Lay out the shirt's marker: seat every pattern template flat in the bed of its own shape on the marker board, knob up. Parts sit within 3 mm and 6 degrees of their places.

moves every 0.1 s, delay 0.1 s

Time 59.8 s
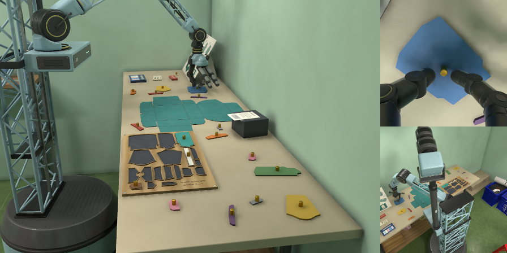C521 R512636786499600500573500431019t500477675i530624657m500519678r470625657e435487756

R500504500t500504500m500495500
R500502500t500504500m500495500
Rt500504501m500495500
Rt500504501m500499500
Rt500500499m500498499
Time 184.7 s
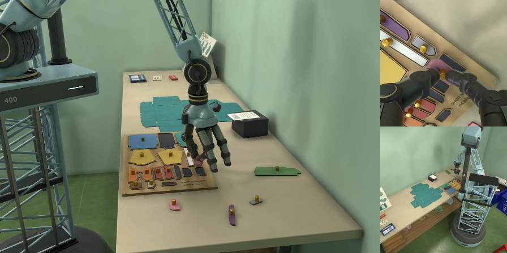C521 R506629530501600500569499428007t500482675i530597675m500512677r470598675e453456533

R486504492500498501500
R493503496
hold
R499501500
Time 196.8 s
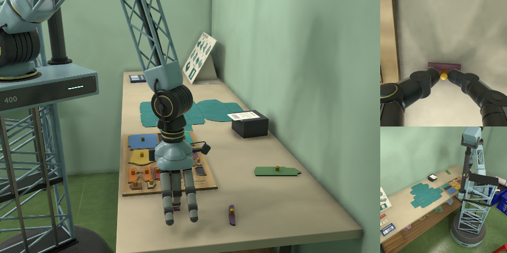C521 R492637481500600500520500402010t500484676i530625657m500517678r470622659e449463505

R499500500t500503498i500496503m500490496r500501499
R499498500t500506497i500493506m500484494r500497503
R500494500t500508496i500493506m500484493r500493506
R501488504i500492506m500486494r500491507
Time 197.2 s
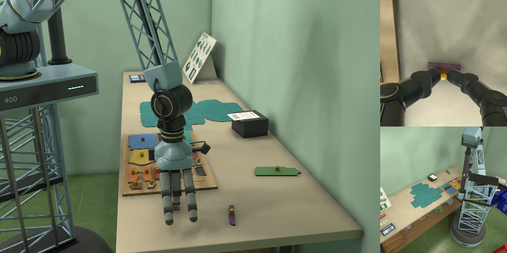C521 R492637481500600500520500402007t500484676i530620660m500514678r470620661e449463505

R504485509i500492506r500491507
R509483520i500492506m500486495r500493505
R514483532i500492505
R518486545500501500500i500492505r500497502
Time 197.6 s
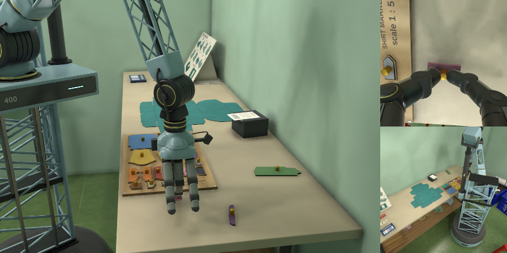C521 R495631487500600500520500402007t500484675i530611667m500514678r470610669e448459509

R522490553i500492505r500497502
R523496557500501500500i500492505
R524500556t500509497i500492504
R521502552500501500500
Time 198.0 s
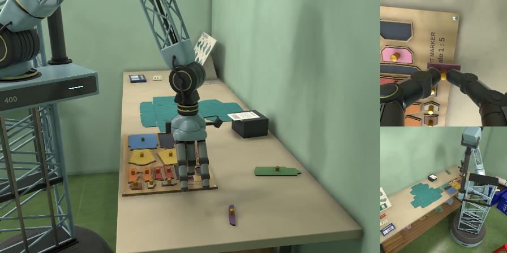C521 R503627509500600500519500402007t500484675i530602673m500514678r470607671e451456525

R519504546i500495502
R514505535
R510505524
R506504513
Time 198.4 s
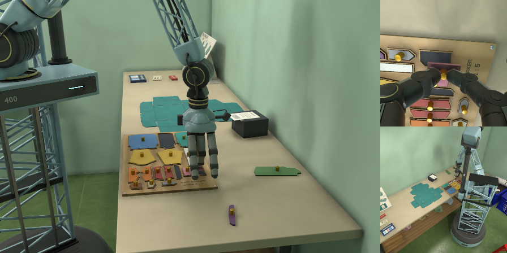C521 R510629527500600500518500402007t500484675i530596676m500514678r470607671e456459540

R503503506
R501501502
R500500501
hold
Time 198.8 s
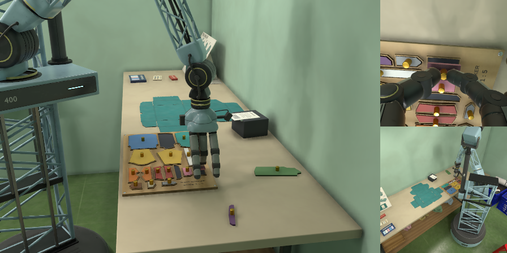C521 R511630528500600500518500402007t500484675i530596676m500514678r470607671e457459541

hold
R500504500
R500508500500499500500
R500510500
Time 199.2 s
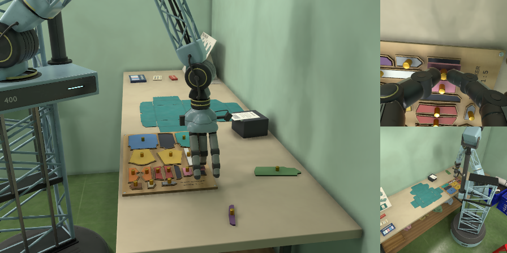C521 R511631529500600500518500402007t500484675i530596676m500514678r470607671e457460540

R500508500
R500505500
R500504500
R500504500
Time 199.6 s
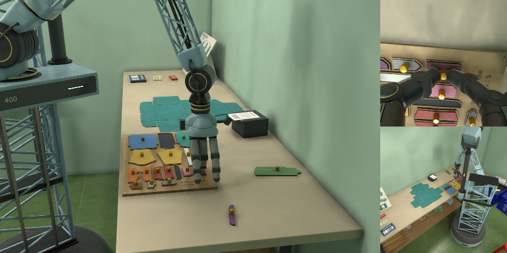C521 R511635529500600500519500402007t500484675i530596676m500514678r470607671e459462540

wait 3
Rt500506498m500490496
Rt500502499m500496499
Rt500499500m500501500
hold
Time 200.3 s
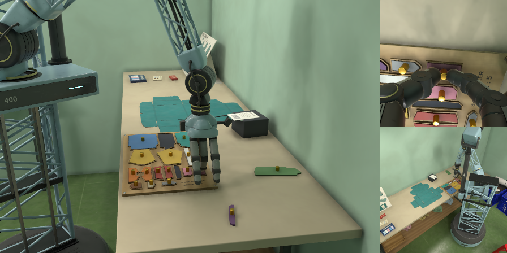C521 R511635529500600500519500402010t500483676i530596676m500516678r470607671e460463540

R500499500t500499500m500501500
R500498500t500499500
R500496500t500497500m500503500
R500494499t500492500i500510495m500507500r500506496
R501491496t500490500i500517491m500510500r500510493
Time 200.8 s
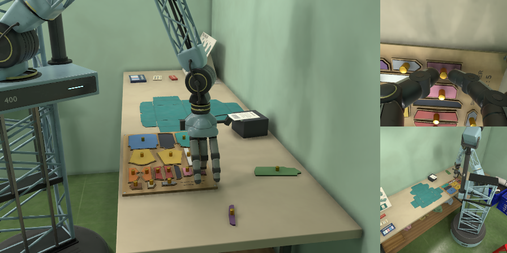C521 R511634529500600500519500402015t500480676i530597675m500518678r470608671e459462540

R503489490500501500500t500492500i500517490m500507500
R507488479t500496500i500516489r500506495
R510489468500502500500i500513490r500506495
R514493455500503500500i500510492
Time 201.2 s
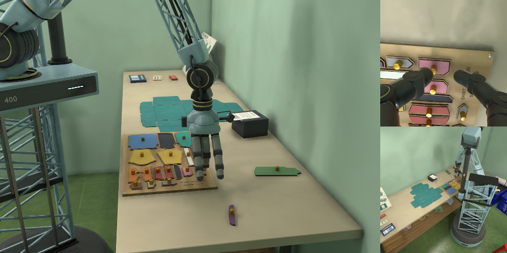C521 R513630523500600500518500402029t500473676i530616664m500525678r470615665e457460538

R517496446500503500500i500506495r500507495
R519498442500503500500r500505496
R519499441500503500500r500505495
R519501442500503500500i500501499r500505496e504518465
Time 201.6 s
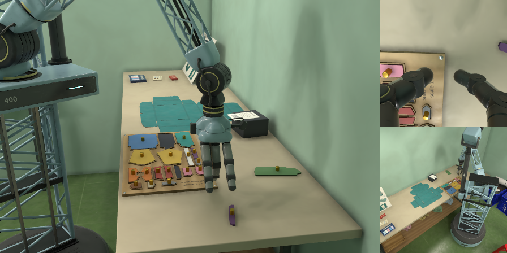C521 R522628498500600500513500401029t500473676i530624658m500525678r470622660e459465524

R519502443500503500500r500503497
R517503448500503499500r500505496
R515504455500503499500
R511505465
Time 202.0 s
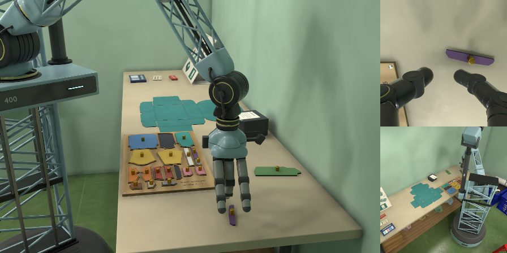C521 R529629477500600501509501400029t500473676i530625657m500525678r470624658e460473511

R508506475r500501499
R504505486499501500500
R502503493
hold
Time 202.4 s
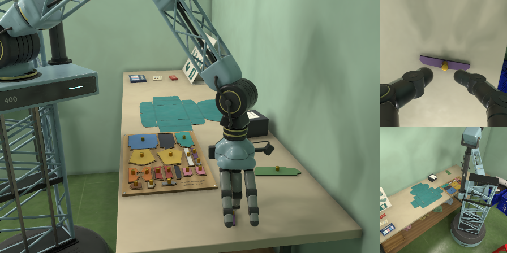C521 R531631470499600500508500400029t500473676i530625657m500525678r470625657e462477507

R500500499
R500500500
hold
R500501500t500502500m500497500
R500505500t500505500m500494500
R500511500
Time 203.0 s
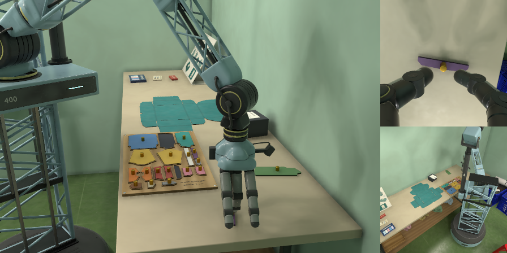C521 R532632470500600500507500400029t500473676i530625657m500525678r470625657e462478507

R500513501t500505500m500494500
R500512501t500505500m500494500
R501507500t500505500m500494500
R500505500t500505500m500494500
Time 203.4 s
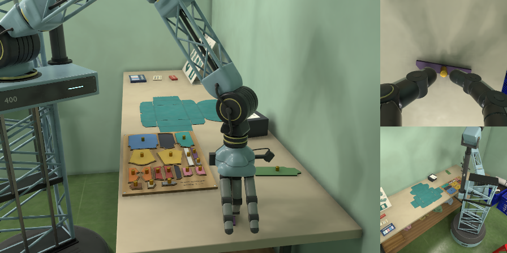C521 R532637470500600500507500400015t500479676i530625657m500517679r470625657e464482507

Rt500505500m500494499
R499501500t500501500m500498499
Rt500503499i500498502m500493497r500498501
Rt500506497i500493506m500488495r500494505
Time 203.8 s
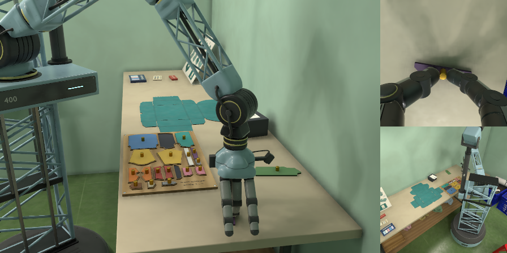C521 R532637470500600500507500400009t500482676i530624657m500514678r470624657e464482507

Rt500509496m500484493r500493506
Ri500492506r500492506
R500497500t500509497i500492506r500492506
R500494500i500492506r500492506
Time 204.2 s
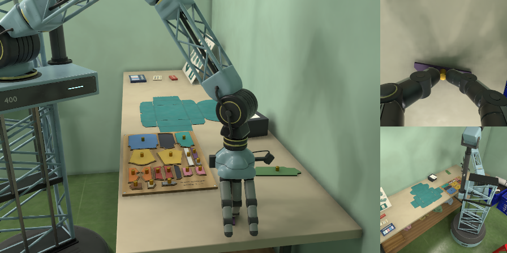C521 R532637470500600500507500400007t500483675i530615664m500513678r470615665e464482507

R499488502500497499500i500492505r500492505
R497485504500494500500i500492505r500492505
R494482508500486500500i500492505r500492505
R492483513500479500500i500492505r500492505
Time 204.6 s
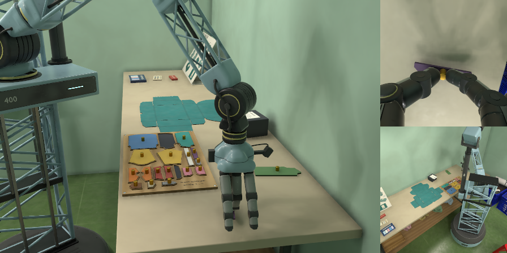C521 R531633471500600500513500401007t500483675i530607670m500513678r470607670e462479507

R489486518500470500500i500492505r500492505
R485490521500464501500
R484495523501462501500
R484498524501462501500
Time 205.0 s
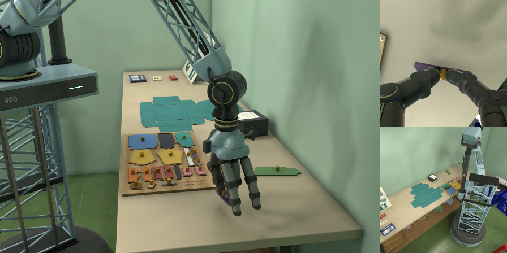C521 R526628478500600499555499416007t500483675i530599675m500513678r470599675e457471506

R485499523500461500500i500500499
R485500524500461500500
R485500523500461501500
R484500523501461501500i500497501r500500499
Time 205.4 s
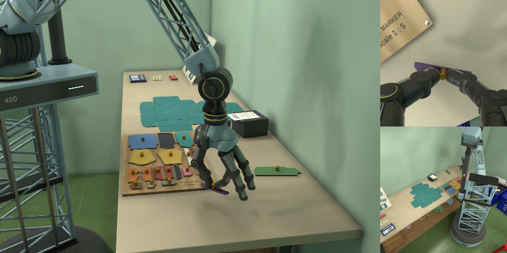C521 R520627488501600500591499458007t500483675i530598675m500513678r470598676e452466504

R485500524501461501500
R484500523500462500500
R484500524500462500500r500497501
R484500523500462500500e490496490
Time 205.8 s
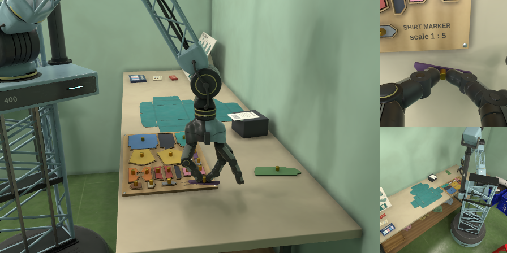C521 R513627497500600499599500513007t500483675i530595676m500513678r470597675e448463502

R484500522501461501500e491497489
R485500523501461501500e492497492
R485500524500461501500e493497494
R484500524500462500500
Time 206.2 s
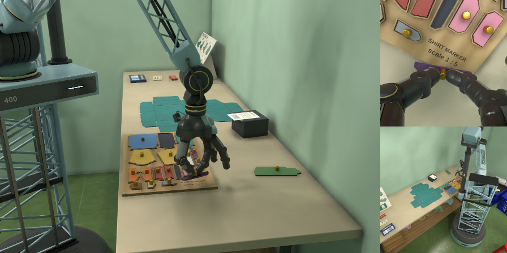C521 R507627507500600500577500564007t500483675i530595676m500513678r470595676e444461499

R484500522500462500500
R485500523500462500500
R485500524500461500500
R485501523500462501500
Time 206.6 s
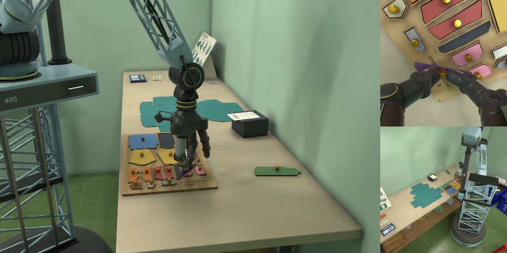C521 R500627518501600500524500597007t500483675i530595676m500513678r470595676e442460497

R486502520500465501500
R488504519501470500500
R490505515501477500500
R493505510500484500500
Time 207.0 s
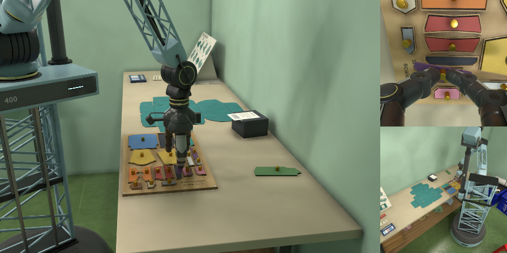C521 R494629525500600500481500598007t500483675i530595676m500513678r470594676e442461496

R497504506500490500500
R498503503
R499502501500499500500
hold
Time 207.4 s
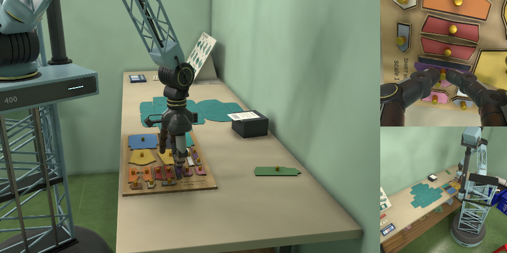C521 R493630527500600500472500596007t500483675i530595676m500513678r470594676e442461496

hold
hold
hold
hold
R499503500500499500500
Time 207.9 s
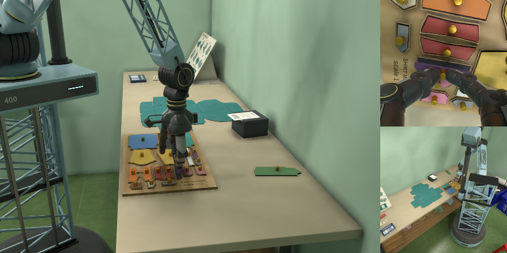C521 R493630527500600500472500596007t500483675i530595676m500513678r470594676e443462496

R498507501
R499509501
R500508500
R500506499
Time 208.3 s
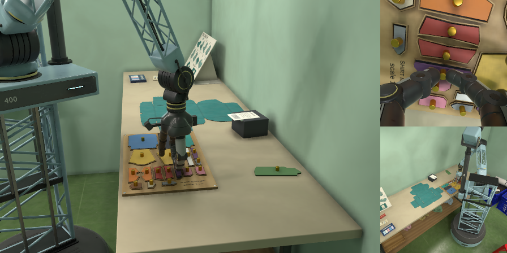C521 R493634527500600500471500596007t500483675i530595676m500513678r470594676e445463497

R499504500
R500503500
R500502500
hold
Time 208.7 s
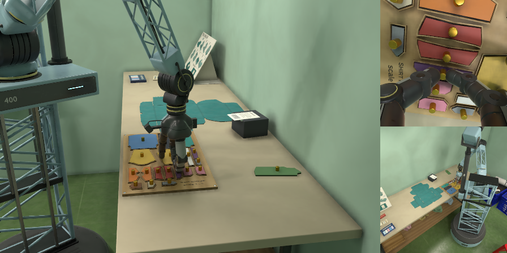C521 R493635527500600500471500596007t500483675i530595676m500513678r470594676e446464497

hold
Rt500507497m500489496
Rt500502499m500496499
Rt500499500m500501500
hold
R500499500t500499500m500501500
R500498500t500499500m500501500
R500496500t500497500m500503500
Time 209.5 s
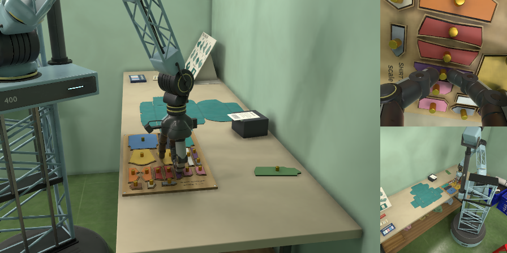C521 R493635527500600500471500596011t500481676i530595676m500515678r470594676e446464497

R500494500t500493500i500510495m500509500r500510495
R504491500t500491500i500519489m500510500r500519489
R510489501t500493500i500520488r500520489
R524488501i500519487r500519487
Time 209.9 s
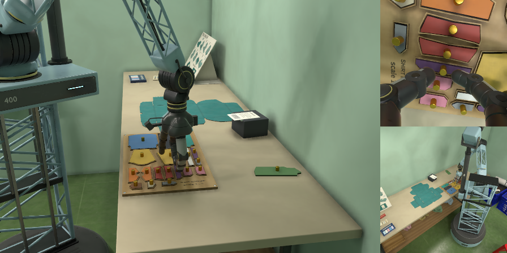C521 R495631527500600500471500596027t500473676i530610668m500524678r470611668e444463496

R537490501t500499500i500513491r500512491
R552493502500501500500i500508494r500508493
R561497503i500504497
R567498504r500503498e525532497
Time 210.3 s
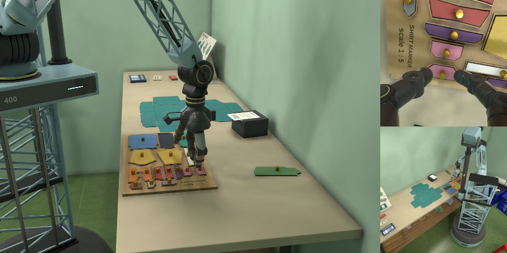C521 R514628528500600500472500596030t500472676i530624658m500525678r470623658e449470494

R567500504500501500500i500501499e526534500
R567500503500501499500e527534505
R567500504e528536509
R568500504499501499500e529538512
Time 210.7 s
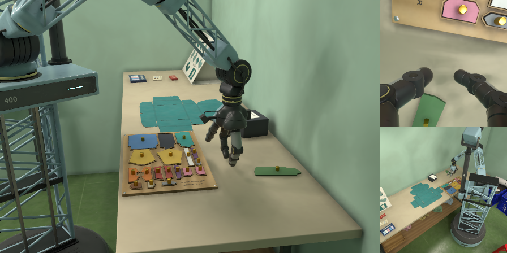C521 R542628530499600501472499596030t500472676i530624657m500525678r470625657e460485495

R566502503e529540516
R561504504
R553505503
R540505502500501498500
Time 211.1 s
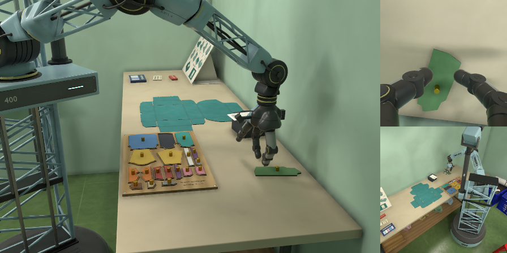C521 R567629532499600500473499596030t500472676i530624657m500525678r470625657e472502502

R529506501
R517505501
R509503500
R503501500
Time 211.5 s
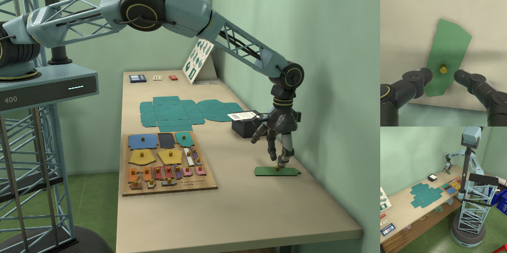C521 R575631532500600501474499597030t500472676i530624657m500525678r470625657e475509505

hold
hold
R499506501t500503500m500496500
R499511501t500505500m500494500
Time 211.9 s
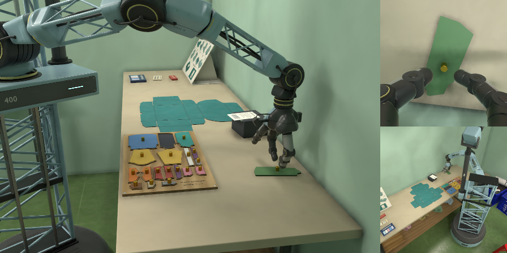C521 R575631532500600500474500597030t500472676i530624657m500525678r470625657e476509506

R500514501t500505500
R501511500t500505500m500494500
R500508500t500505500m500494500
R500505499t500505500m500494500
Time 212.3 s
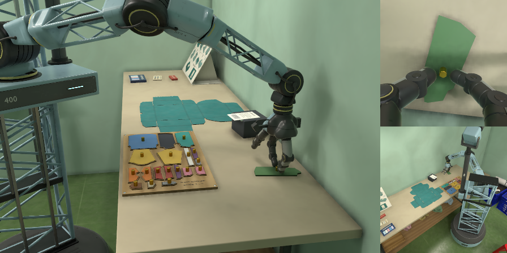C521 R575637533500600500474500597016t500478676i530624657m500518678r470625657e477512507

Rt500505500m500494500
Rt500505500m500494500
Rt500502500m500499500
Rt500503498i500499501m500494497r500499501
Rt500506497i500494505m500489495r500496504
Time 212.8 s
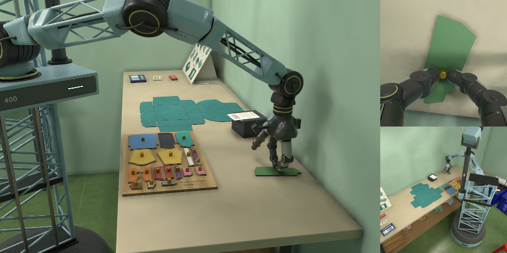C521 R576637533500600500474500597009t500482676i530624657m500514679r470625657e477512507

R499501500t500509496i500493506m500484493r500492507
R499497500i500493506r500492507
R499494500i500492506r500492506
R496488502500502500500i500492506r500491506
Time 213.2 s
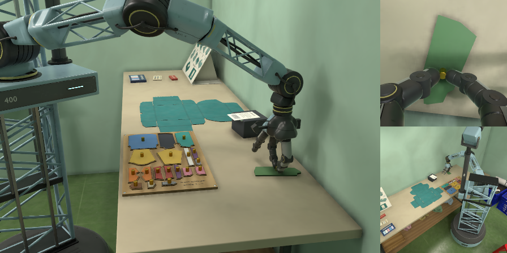C521 R575637533500600500474500597007t500483675i530618663m500512678r470617664e477512507

R490484506500504500500i500492506r500493505
R480481513500509500500t500507497i500492505m500488495r500492505
R468483520500513500500t500504498i500493504m500493497r500492505
R456486528500519500500t500504499i500498501r500495503
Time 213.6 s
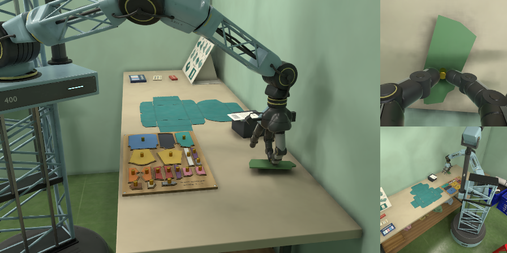C521 R568630537501600500486500599007t500482675i530606671m500513678r470606671e473500507

R447489534500522501500t500505499i500496502m500492497r500496502e484454510
R443494536500524501500t500506498i500495503m500490496r500497502
R443498536501525501500t500508497m500489495r500497502
R442500536501525501500i500495502m500487495r500497501
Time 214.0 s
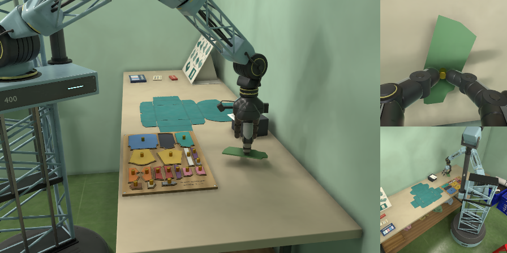C521 R548627549501600499515501599007t500482676i530602673m500513678r470602673e468486511

R442499537501524501500t500509496m500486494r500499500
R442499537501524501500i500498501r500499500
R443499537500525501500i500496502r500497501
R443499536500525501500
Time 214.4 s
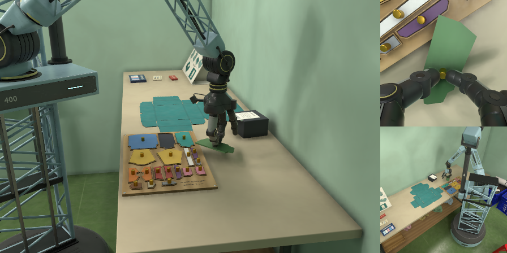C521 R524627564501600500548499588006t500483675i530598675m500512678r470600674e462470524

R442499537500524501500i500497501r500496502
R442500536501524501500
R443501536501524501500
R448502533500522501500
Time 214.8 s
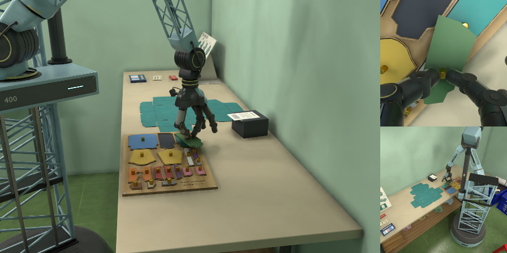C521 R498628580501600500578499562006t500483675i530595676m500512678r470596676e454456548

R454503529500519501500
R466504522500515500500
R476505515500511500500
R486504509500506501500
